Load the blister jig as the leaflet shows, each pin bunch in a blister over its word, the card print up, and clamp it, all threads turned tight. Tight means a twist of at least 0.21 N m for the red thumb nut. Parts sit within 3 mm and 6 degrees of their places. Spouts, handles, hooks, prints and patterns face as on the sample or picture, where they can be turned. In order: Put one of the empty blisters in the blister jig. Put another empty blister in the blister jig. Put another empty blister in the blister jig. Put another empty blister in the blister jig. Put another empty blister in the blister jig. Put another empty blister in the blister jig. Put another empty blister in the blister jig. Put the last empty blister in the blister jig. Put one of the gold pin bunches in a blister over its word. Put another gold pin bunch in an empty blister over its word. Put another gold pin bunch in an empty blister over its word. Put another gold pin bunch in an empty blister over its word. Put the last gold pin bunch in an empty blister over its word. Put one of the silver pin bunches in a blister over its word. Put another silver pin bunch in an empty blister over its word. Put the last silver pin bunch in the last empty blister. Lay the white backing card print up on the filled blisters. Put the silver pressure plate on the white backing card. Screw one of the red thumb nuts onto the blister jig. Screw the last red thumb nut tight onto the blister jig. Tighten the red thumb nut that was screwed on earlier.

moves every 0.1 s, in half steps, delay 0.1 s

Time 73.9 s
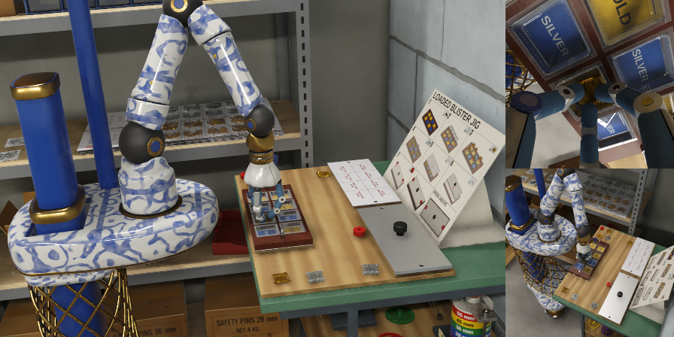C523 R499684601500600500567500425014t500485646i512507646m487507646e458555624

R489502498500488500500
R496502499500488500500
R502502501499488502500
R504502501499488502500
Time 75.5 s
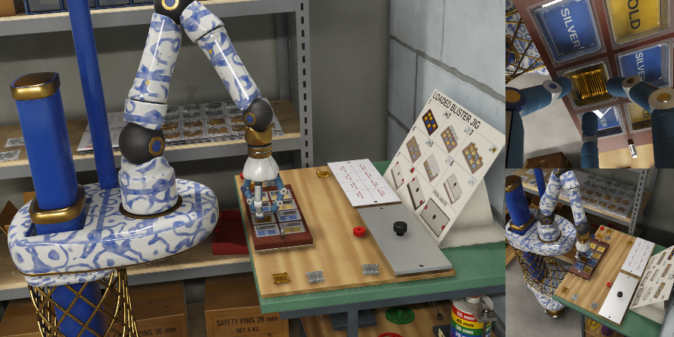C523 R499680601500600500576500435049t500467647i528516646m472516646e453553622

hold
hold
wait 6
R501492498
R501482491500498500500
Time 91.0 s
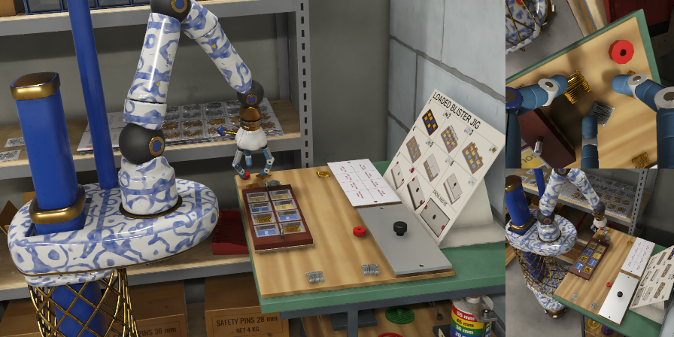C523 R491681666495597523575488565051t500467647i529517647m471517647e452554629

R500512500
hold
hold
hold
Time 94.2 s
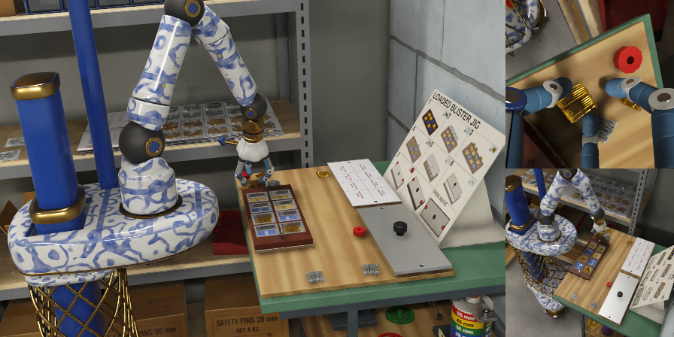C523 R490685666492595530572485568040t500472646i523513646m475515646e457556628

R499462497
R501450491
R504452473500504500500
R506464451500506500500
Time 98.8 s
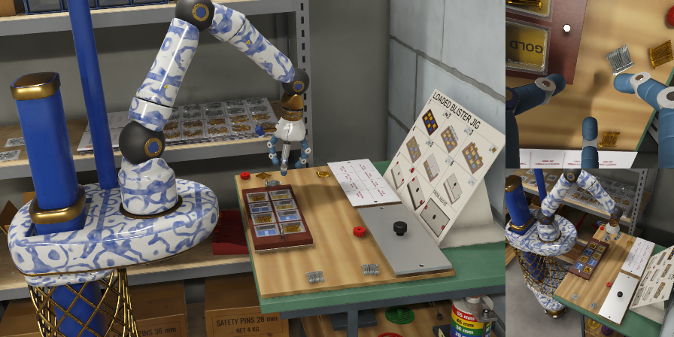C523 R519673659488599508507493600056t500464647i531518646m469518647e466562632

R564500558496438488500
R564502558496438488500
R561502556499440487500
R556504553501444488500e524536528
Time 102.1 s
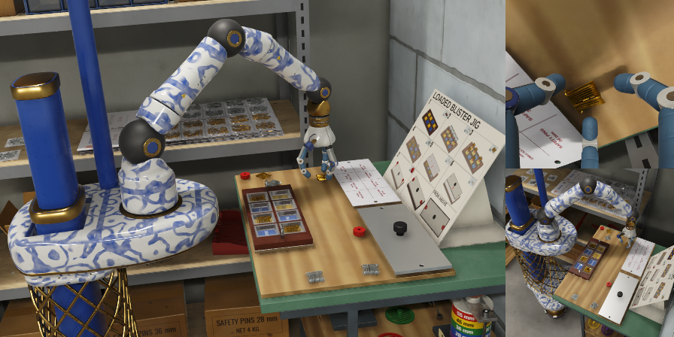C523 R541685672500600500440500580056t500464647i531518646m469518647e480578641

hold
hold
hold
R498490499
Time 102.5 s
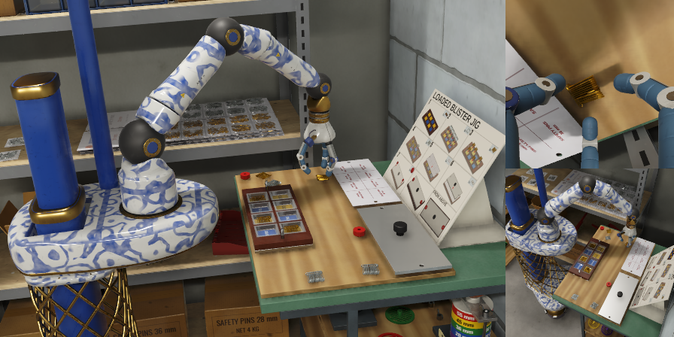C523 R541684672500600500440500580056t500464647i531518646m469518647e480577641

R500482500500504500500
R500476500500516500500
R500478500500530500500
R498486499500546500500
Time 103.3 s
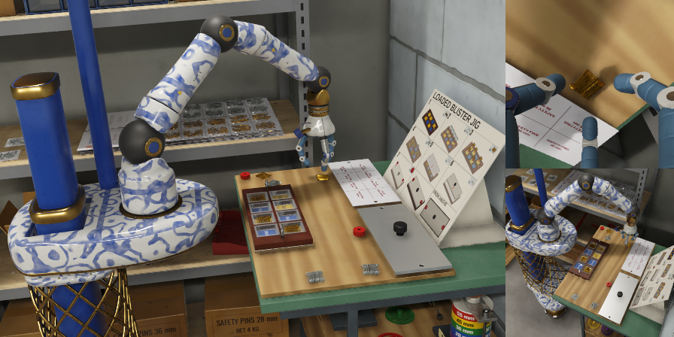C523 R541679672500600500486500599056t500464647i531518646m469518647e476576644

R497500501500564500500
R497500501500562500500
R499500502500562500500
R499500502500564500500
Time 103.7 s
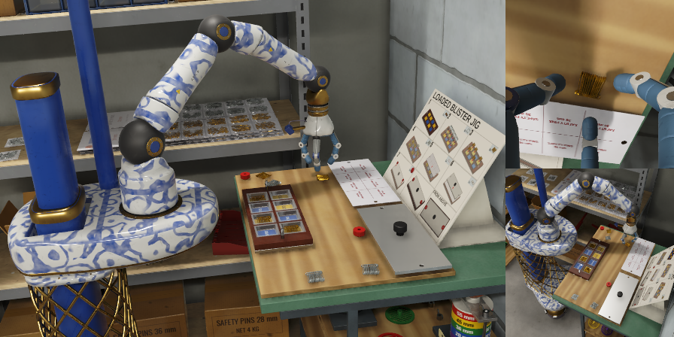C523 R540679672500600500532500595056t500464647i531518646m469518647e474576647

R497500501500564500500
R498500499500562500500e487506520
R497500501498562499500
R499500502498562499500
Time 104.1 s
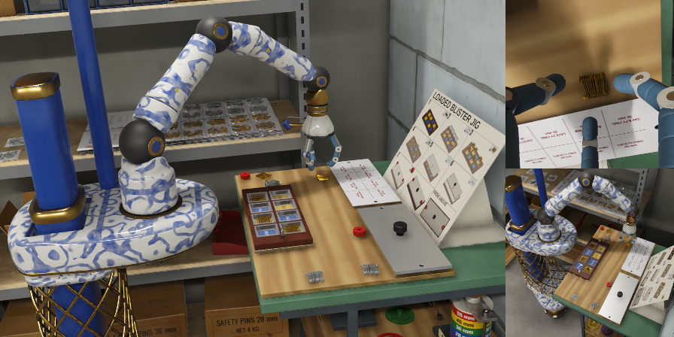C523 R540679672500600500572500570056t500464647i531518646m469518647e472578651

R499500502500562500500
R500500500500562500500
R498504499500558500500
R497512501500544500500
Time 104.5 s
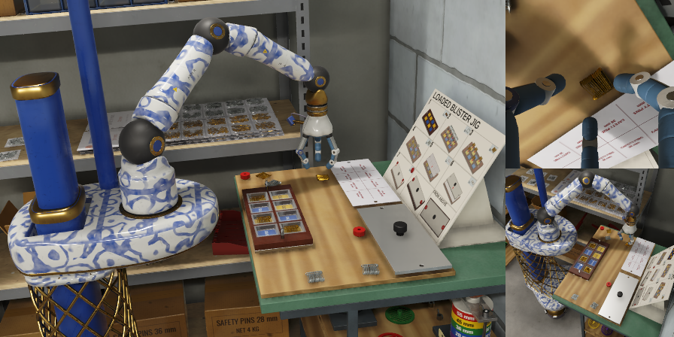C523 R540679673500600500595500531056t500464647i531518646m469518647e470579654

R500518500500530500500
R500520500500516500500
R500516500
R500510500
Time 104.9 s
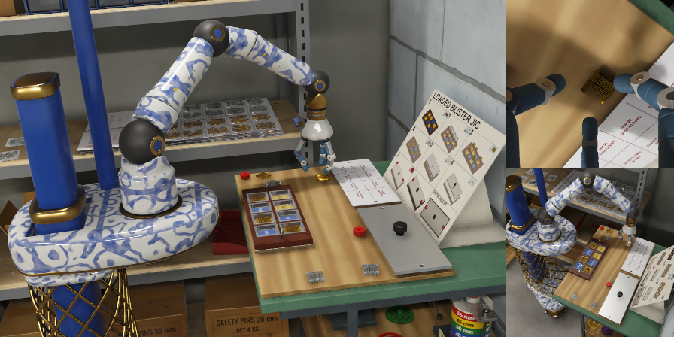C523 R540683673499600500599501512056t500464647i531518646m469518647e471581655

hold
hold
hold
R497504501500504500500
R499510502500508500500
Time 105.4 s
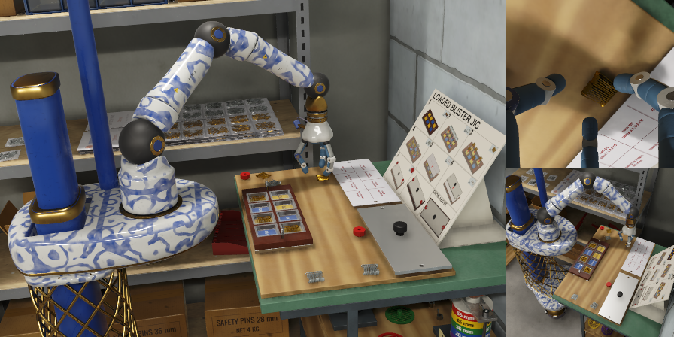C523 R540684673500600500599500512056t500464647i531518646m469518647e471582655

R499516502500510500500
R499518502500510500500
R499518502
R499516502t500503500i498499500m502498500
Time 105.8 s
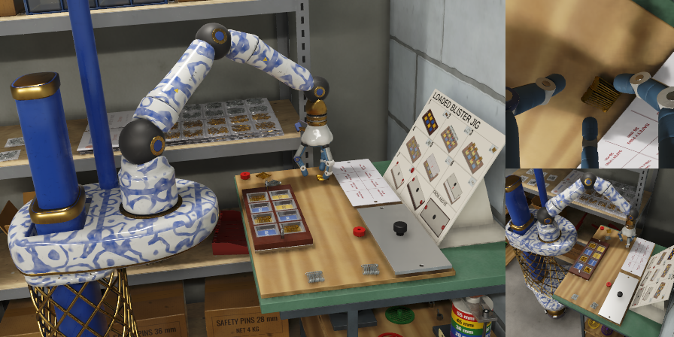C523 R539687673499600500600501505056t500464647i531518646m469518647e472584657

R500512500500502500500t500508500i493496500m507496500
R498508499t500512500i490494500m510494500
Rt500512500i490494500m511494500
Rt500502499i496498499m503498499
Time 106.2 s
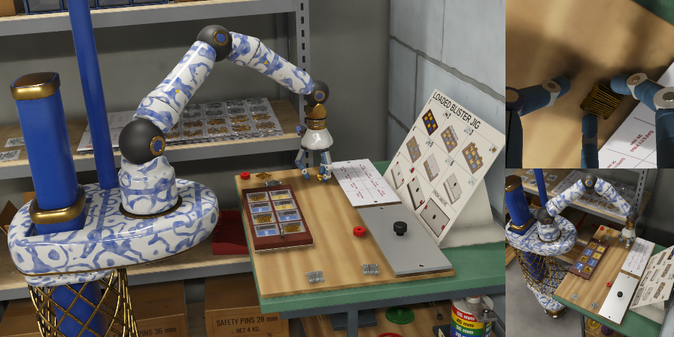C523 R539689674500600500600500504041t500474647i527515647m476514647e472584657

R499504497i496498498m502500498
hold
Rt500499500m502500499
R499500497
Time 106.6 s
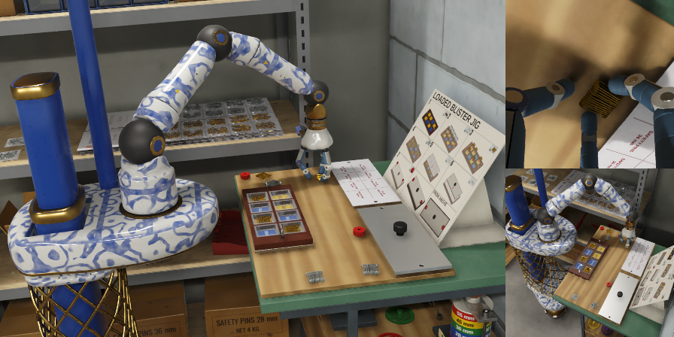C523 R539689673500600500600500504040t500474646i526515646m476513646e472584657

R498498499
hold
R500496500
R501494498
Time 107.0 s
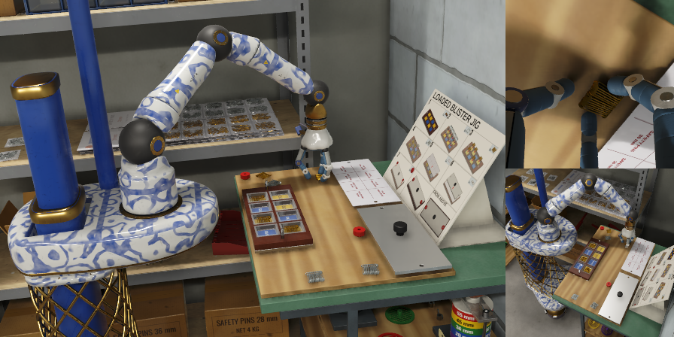C523 R539689673499600500600501504039t500474646i526514646m476513646e472584657

R500486500
R498478499
R497466493500494500500e485482497
R494456484500486500500
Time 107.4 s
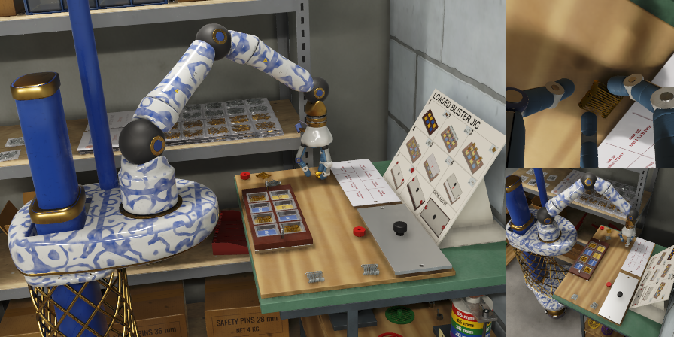C523 R539686673499600500600501504039t500474646i526514646m476513646e470582656

R484462467500472500500
R475476447500458500500
R470488434500448500500
R466496426500440500500
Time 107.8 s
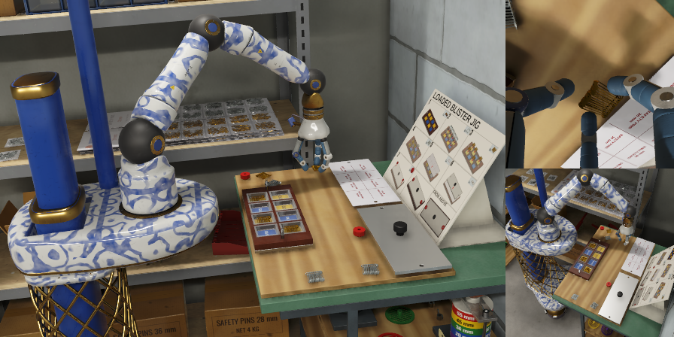C523 R535679665500600500596500528039t500474646i526514646m476513646e467573649

R463500422499436502500
R463498422499436502500
R465498423499436502500
R465500423499436502500
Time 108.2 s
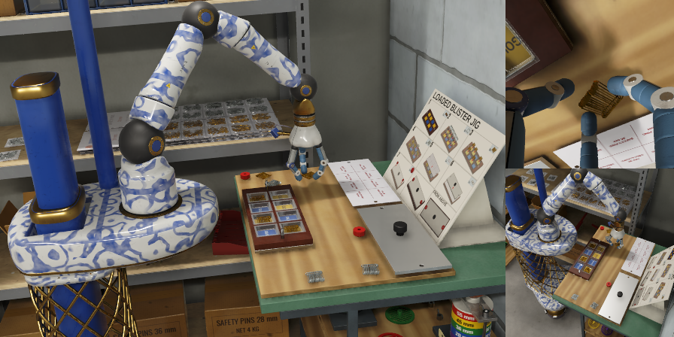C523 R528679648500600500573500568039t500474646i526514646m476513646e465563637

R465500423500436500500
R463498422500436500500e486474449
R463498422499436502500
R467500424499438502500
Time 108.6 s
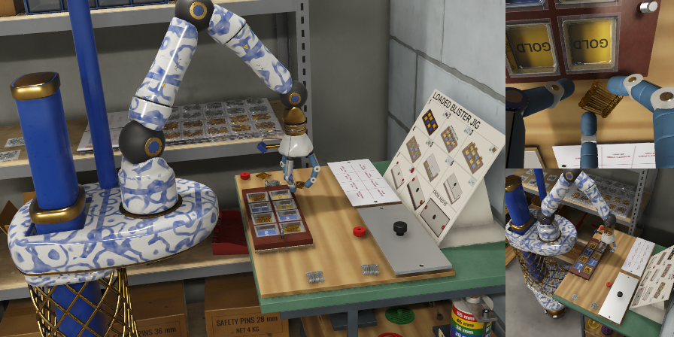C523 R520679631501600500534499594039t500474646i526514646m476513646e463558625

R469502428499444502500
R471502439499450502500
R479504459499464502500
R490506476500480500500
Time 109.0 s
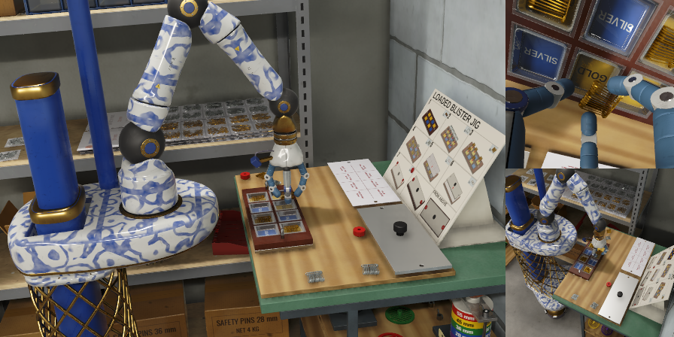C523 R514679617500600500495500600039t500474646i526514646m476513646e461555617

R495504489500492500500
R499500497
hold
hold
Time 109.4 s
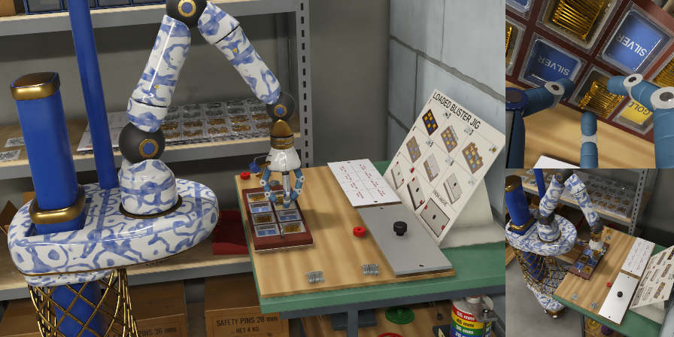C523 R513680615500600500489500599039t500474646i526514646m476513646e461554616

hold
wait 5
R500502500
R498504499500498500500
R498508499
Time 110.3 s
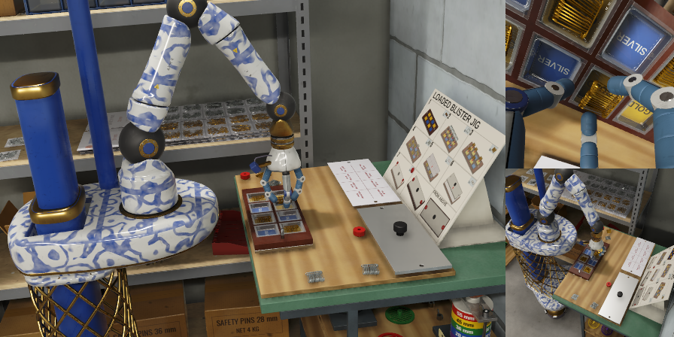C523 R513680615500600500488500599039t500474646i526514646m476513646e462555616

R500508500
R500506500
R500504500
Rt500498500i499501500m500501500
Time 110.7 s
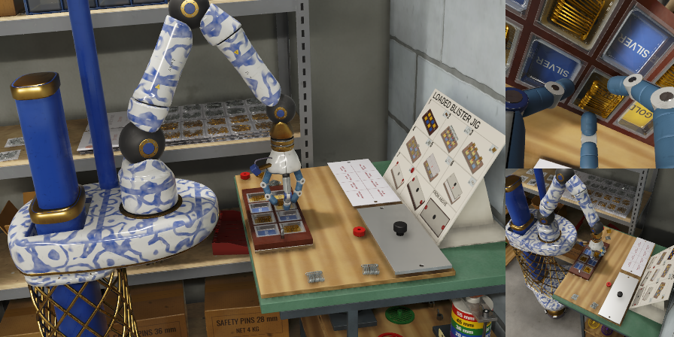C523 R513682615500600500488500599039t500474646i526514646m476513646e463555616

Rt500493500i503503500m496503500
Rt500491501i505504501m494505501
Ri505503500m494504500
hold
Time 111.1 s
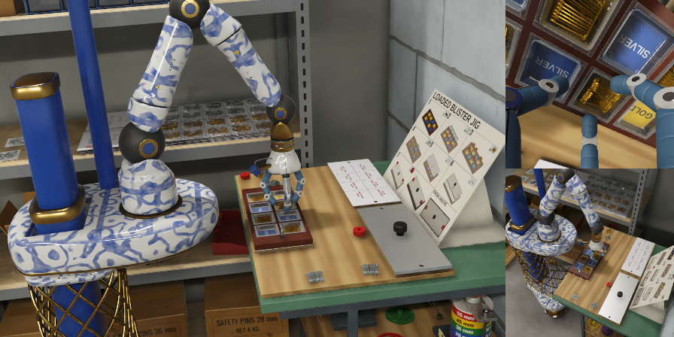C523 R513682615500600500488500599052t500466647i530517647m471517647e463555616

Rt500498500m498501500
Rt500499500
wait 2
R500488500
R499476502
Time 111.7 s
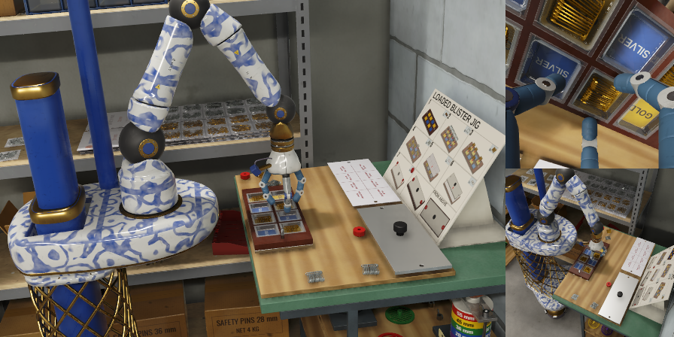C523 R513682615500600500488500599056t500464647i531518646m469518647e462555616

R497466515
R495462533502498497500t500503500i498499500m503499500
R490472561503498495500t500503499m503498499
R485484586504498493500i497498499m503498499
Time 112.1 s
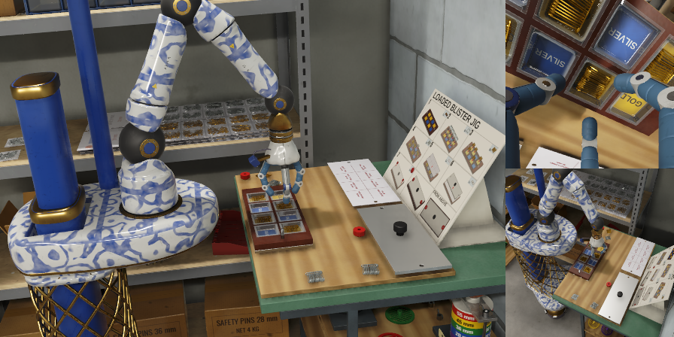C523 R512675620502600501487499599054t500466647i530517646m470517647e455552616

R484494603507496493500t500501500i499500500m501499500
R483500607508496491500t500502500i498499500m502499500
R483500607508496491500t500500501i500500501m500500501
R482500609508496491500e486504534
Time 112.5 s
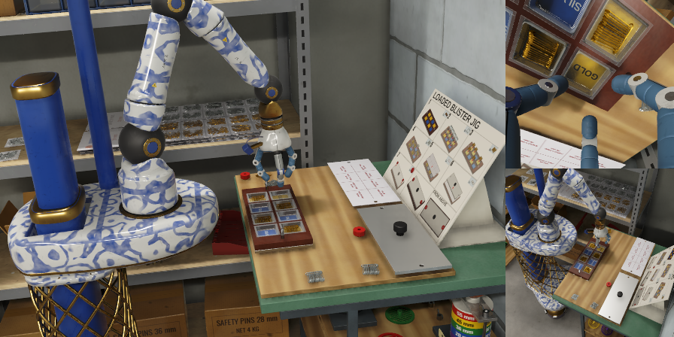C523 R509674642508600505485496599049t500468646i528516646m472516646e452552620

R480500607508496491500
R480500607508496491500
R483500607508496491500
R485502601508496491500
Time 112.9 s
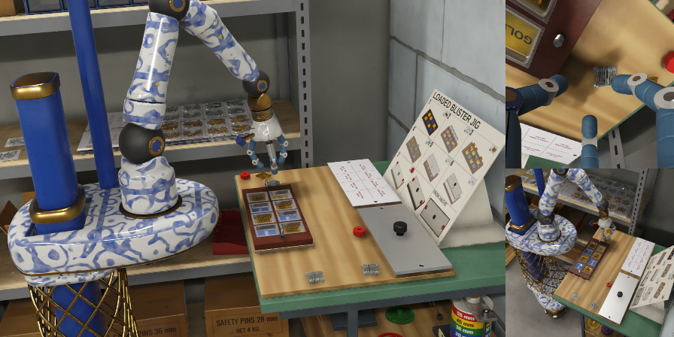C523 R505673665514598511482492598050t500467647i529517647m471516647e449553629

R487510588507496493500
R488520567506496494500
R493530539
R498538518
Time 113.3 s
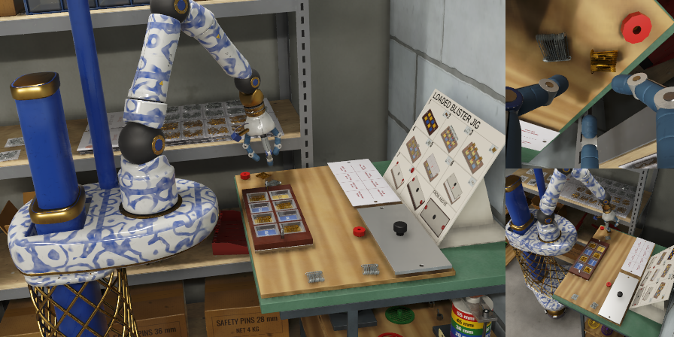C523 R502677682518597515478489597050t500467647i529517647m471516647e450557637

R499534509
R500522507
R498510503
hold
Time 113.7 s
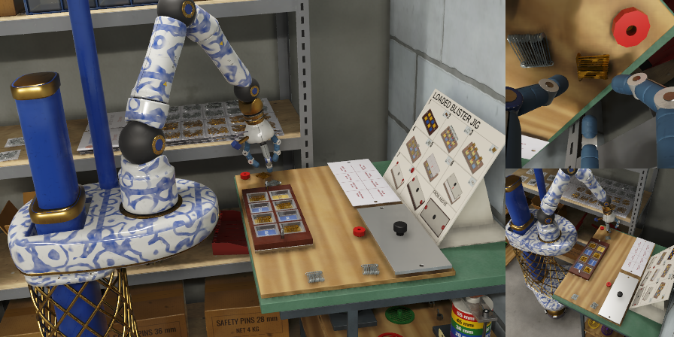C523 R502683685518597516478489597050t500467647i529517647m471516647e452559640

hold
hold
R501504498
R501510498
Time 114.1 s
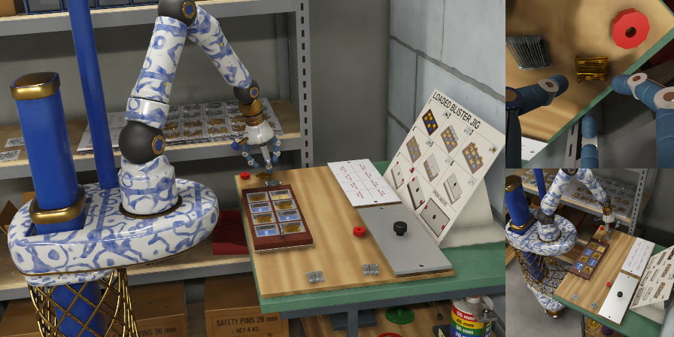C523 R502683684518597516478488597050t500467647i529517647m471516647e452559640

R502516501
R501518503
R501518503
R500516500t500504500i497498500m503498500
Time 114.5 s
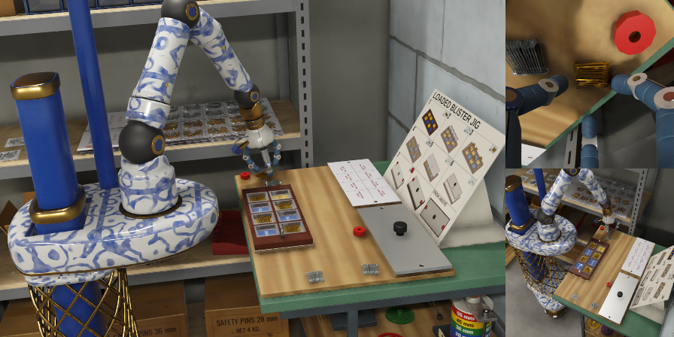C523 R502687685518597516478489597050t500467647i529517647m471516647e454561642

R500512500t500509500i492496500m508496500
R500508500t500504499i497498499m503499499
Rt500503499i496497499m504498499
Rt500503499i495497499m503498499
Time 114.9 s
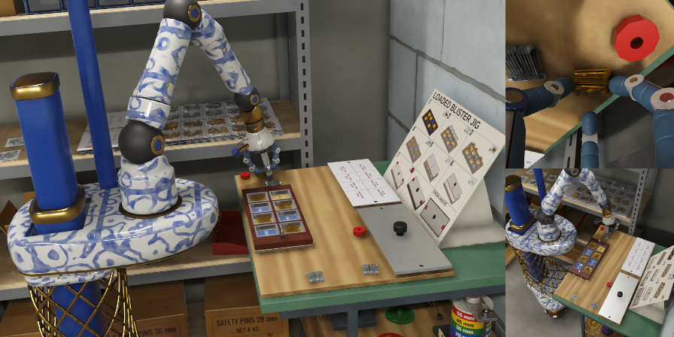C523 R502688685518597516478488597041t500472646i526516646m476514646e455562643

hold
hold
hold
R502502501
R502500501
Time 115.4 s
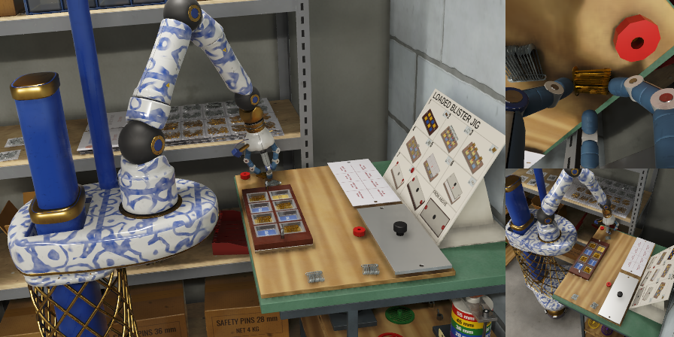C523 R502688685518597516478488597038t500473647i525516647m479512646e455562643

Ri497496499
R500498500
R500496500
R500494500
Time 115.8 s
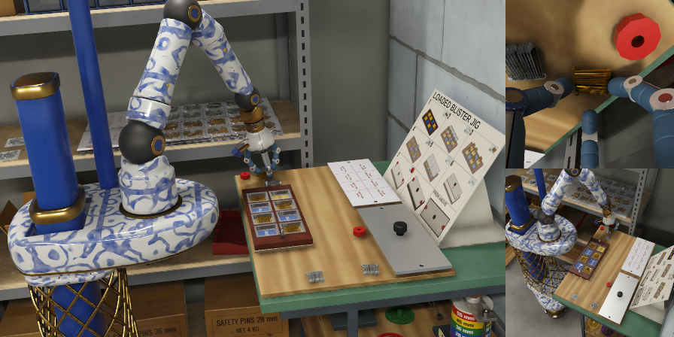C523 R502688685518597516478488597038t500473647i524515647m479512646e455562643

R500492500
R500494500
hold
hold
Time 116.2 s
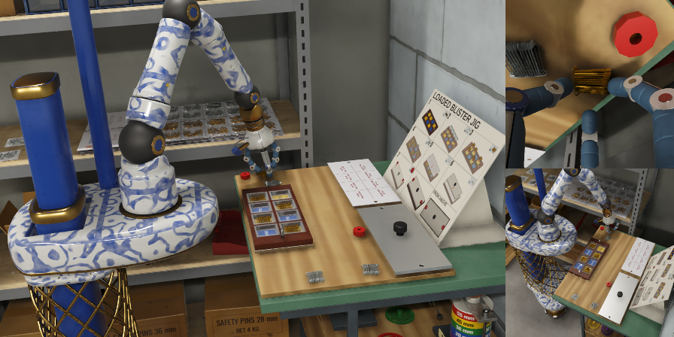C523 R502687685518597516478488597038t500473647i525515647m479512646e454561642

R500494500
R500490500
R499482497
R501474496
R502458494500504500500e474482482
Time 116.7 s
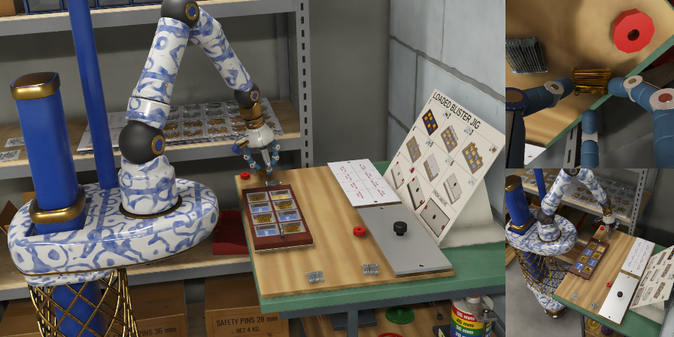C523 R502684685518597516478488597038t500473647i525515647m479512646e453560640

R502446494500508500500
R500454490500522500500
R501470484500538500500
R503484478500554500500
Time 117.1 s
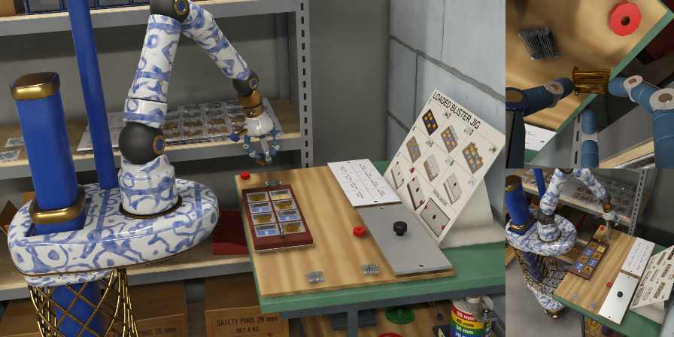C523 R502675683520597514490488599038t500473647i525515647m479512646e446556637

R502494475498564499500
R504498473498568499500
R502500472498566499500
R503500471498566499500e473510530
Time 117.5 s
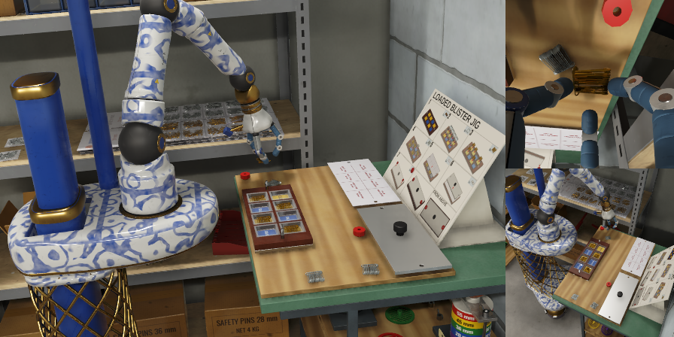C523 R503673677524597504535488593038t500473647i525515647m479512646e440557641

R503500471498568499500e474512531
R503500471500568500500e480514530
R504500469500568500500e484516528
R503500471498566499500e489516527
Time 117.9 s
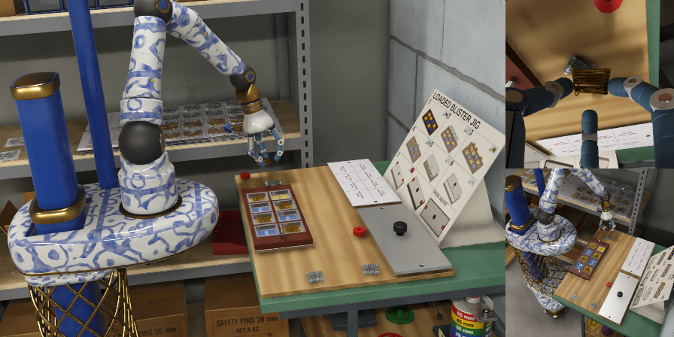C523 R503673670522597492575488565038t500473647i525515647m479512646e435559647

R505500472498566499500e494516527
R506500470500566500500e496518527
R504500469500568500500e499520526
R504500469498566499500
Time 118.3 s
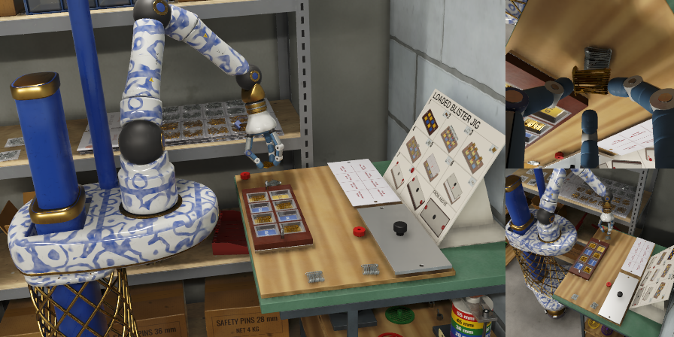C523 R504674664516597482597488521038t500473647i525515647m479512646e435563652

R504500469498566499500
R504500469498568499500
R504498469500568500500
R504498469500566500500
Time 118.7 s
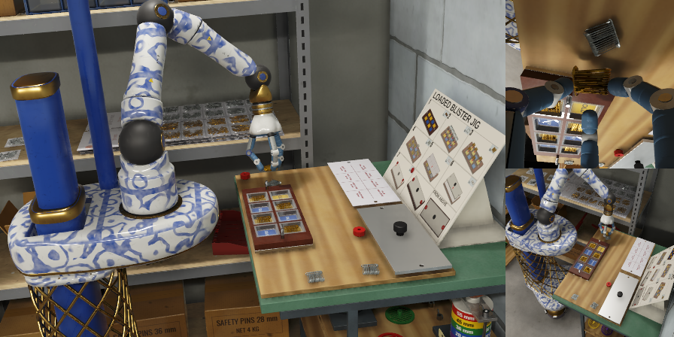C523 R505674657506597476595488472038t500473647i525515647m479512646e437567657

R505500467500566500500
R505500467500566500500
R505500467500566500500e520520516
R504500469500566500500
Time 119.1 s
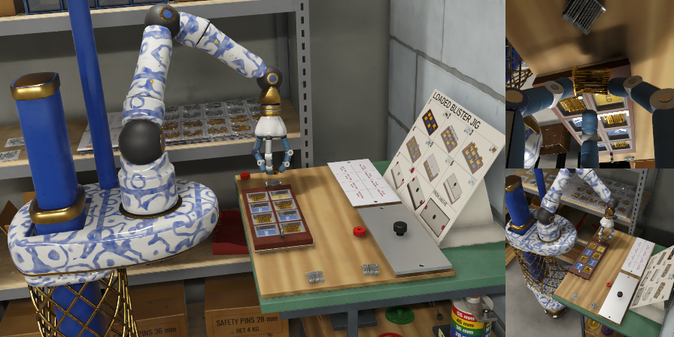C523 R505673650493597477571488430038t500473647i525515647m479512646e441570659

R504500469498566499500
R504500466498566499500
R504500466500568500500
R504498466500568500500
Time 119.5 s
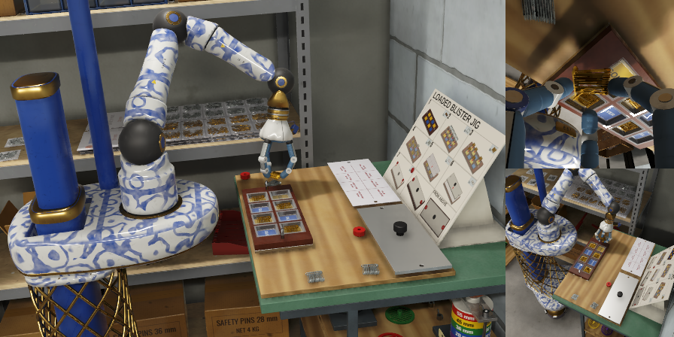C523 R506674644484597482529488405038t500473647i525515647m479512646e446573661

R504500466500566500500
R504502469500562500500e527514504
R503504471500560500500
R501514477500546500500
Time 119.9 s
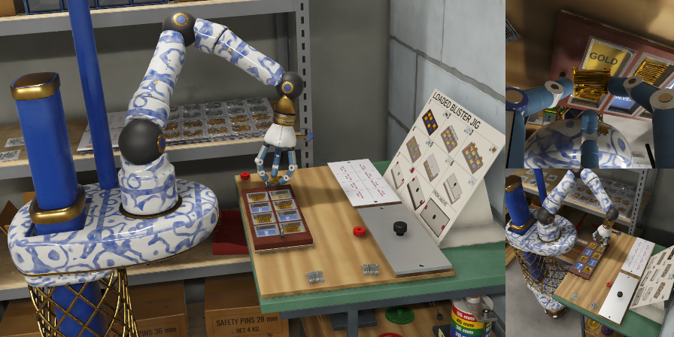C523 R507674637477597492481488402038t500473647i525515647m479512646e452576661

R501522484500530500500
R501524491500516500500
R499520497
hold
